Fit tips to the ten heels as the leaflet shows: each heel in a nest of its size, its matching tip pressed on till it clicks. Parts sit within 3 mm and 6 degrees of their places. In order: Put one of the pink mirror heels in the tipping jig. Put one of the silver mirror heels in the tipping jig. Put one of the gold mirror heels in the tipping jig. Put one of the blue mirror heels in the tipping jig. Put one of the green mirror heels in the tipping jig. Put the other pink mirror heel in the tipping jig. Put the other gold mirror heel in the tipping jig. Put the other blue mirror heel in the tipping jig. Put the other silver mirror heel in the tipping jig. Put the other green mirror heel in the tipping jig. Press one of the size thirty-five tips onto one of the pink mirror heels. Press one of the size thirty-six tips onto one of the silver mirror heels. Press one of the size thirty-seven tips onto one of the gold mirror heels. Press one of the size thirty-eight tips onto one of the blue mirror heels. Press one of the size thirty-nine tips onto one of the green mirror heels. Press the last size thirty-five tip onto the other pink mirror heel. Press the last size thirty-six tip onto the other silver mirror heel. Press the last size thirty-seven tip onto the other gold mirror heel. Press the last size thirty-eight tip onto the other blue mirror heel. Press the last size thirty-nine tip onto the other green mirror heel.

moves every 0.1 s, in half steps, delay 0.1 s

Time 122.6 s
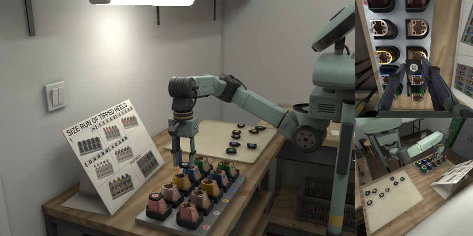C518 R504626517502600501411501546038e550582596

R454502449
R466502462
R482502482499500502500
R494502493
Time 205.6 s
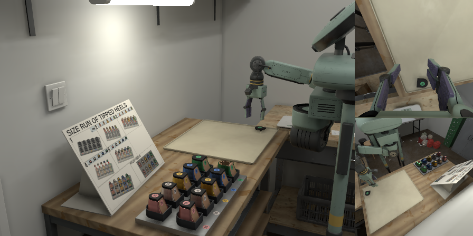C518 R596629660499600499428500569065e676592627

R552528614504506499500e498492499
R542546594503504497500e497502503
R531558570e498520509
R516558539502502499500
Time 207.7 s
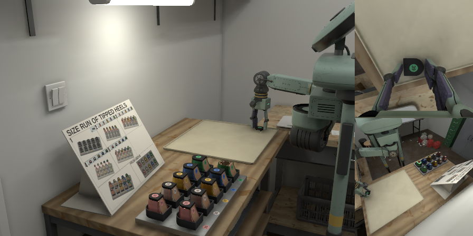C518 R607651684500600500431500572052e678601629

hold
hold
hold
hold
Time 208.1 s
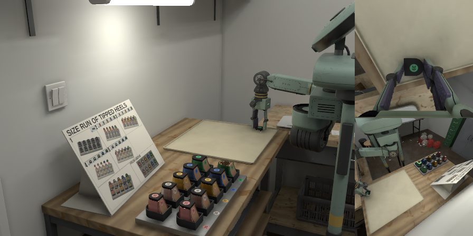C518 R607651684500600500431500572046e678601629

hold
R500474500
R499446496
R491414482
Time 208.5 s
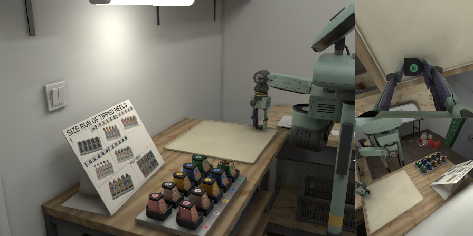C518 R607648685500600500431500572045e678600629

R483400463500498500500
R467410430500494500500
R454434399500492500500
R444466379500490500500
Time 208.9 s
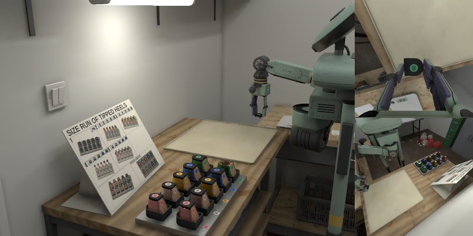C518 R603630674500600501429499571045e676591627

R443488375498490501500
R442500373496490501500
R442502371496490501500
R441502369498490499500e471498523
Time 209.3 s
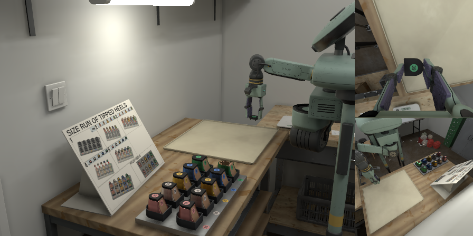C518 R591627648500600501424499565045e676586624

R442502371498490501500
R440502372496490501500e445504541
R439502370496490501500e431496541
R439502368496490501500e410500549
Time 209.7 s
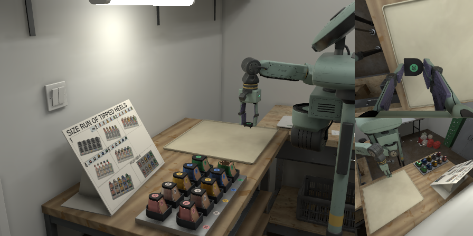C518 R579627622500600501420500560045e669584629

R441502369498490501500e394494545
R442500371498490501500e377494542
R439500370498490501500e365480529
R439500370498490501500e345490524
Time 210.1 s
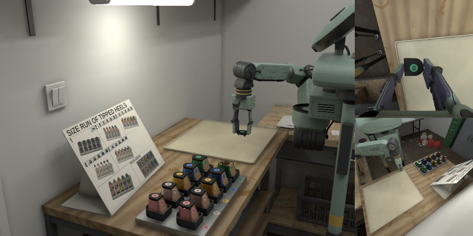C518 R567627595500600501416500554045e647583638

R441502369498490501500e327502515
R441502369496490501500e318510498
R441502375496492501500e321512479
R448500386498494501500e346504463
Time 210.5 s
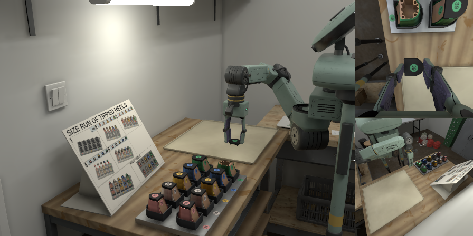C518 R555627569500600501412500548045e613581640

R457502402498496501500e371508456
R466500426e408506462
R474500447
R486502473
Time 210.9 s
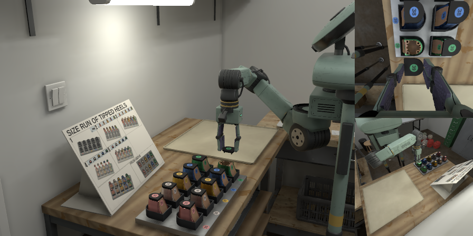C518 R546627551501600500411500546045e586581632

hold
hold
R500500500
R499500498
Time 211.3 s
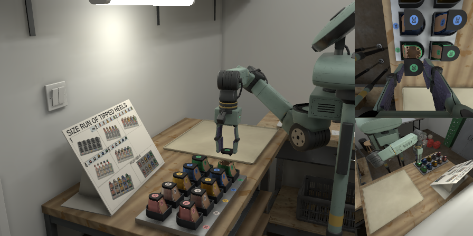C518 R545627549500600500411500546045e582581630

R494506487
R489514478e465516487
R486520473500498500500e450532485
R488522474e459528487
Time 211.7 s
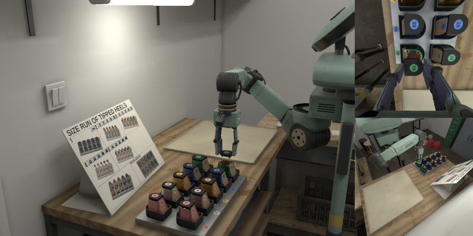C518 R544629546500600500411500546045e579581628

R493520483
R495518491
R499512498
R500508500
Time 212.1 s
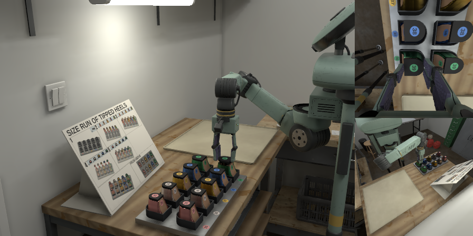C518 R542633543500600500411500545046e573585626

R500506500
R500506500
R500514500
R500522500
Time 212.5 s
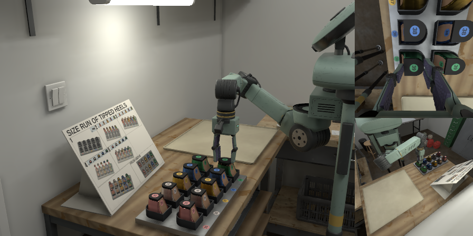C518 R542633543500600500411500545047e573586627

R500526500
R500530500501500498500
R500530500
hold
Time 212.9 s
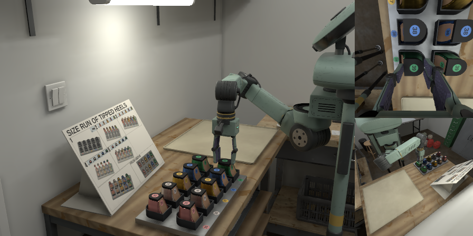C518 R542635543500600500411500545047e573586627

hold
R500512500
R500504500500500500500
R500502500
R500500500500500500515
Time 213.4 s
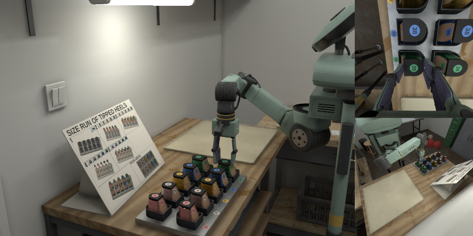C518 R542635543500600500411500545047e573586627

hold
hold
hold
hold
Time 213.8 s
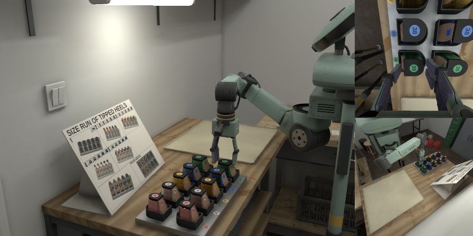C518 R542635543500600500411500545062e573586627

hold
R500478500
R502454499500500500518
R511428495
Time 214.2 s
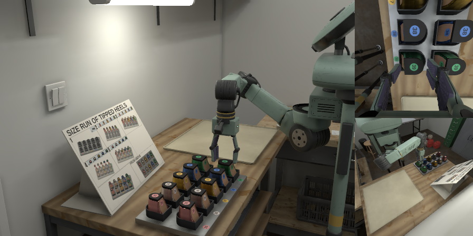C518 R542632543500600500411500545062e573586626

R523416487
R536420479
R545438477
R542458480
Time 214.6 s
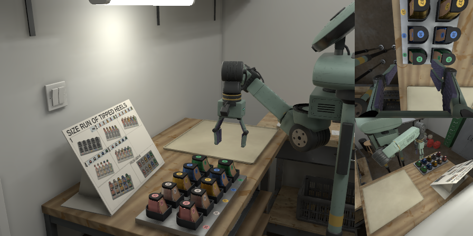C518 R548616540499600500411499545080e575578623

R531472485
R516486491
hold
hold
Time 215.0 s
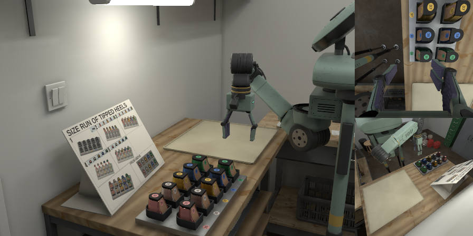C518 R554611537499600500411499545080e577573621

hold
hold
hold
hold
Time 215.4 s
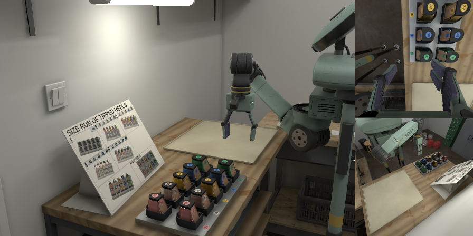C518 R554611537500600500411500545080e576573621

hold
hold
hold
hold
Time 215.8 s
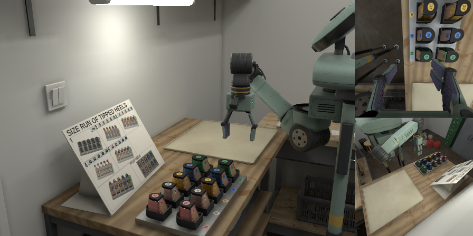C518 R553611537500600500411500545080e577573621

done
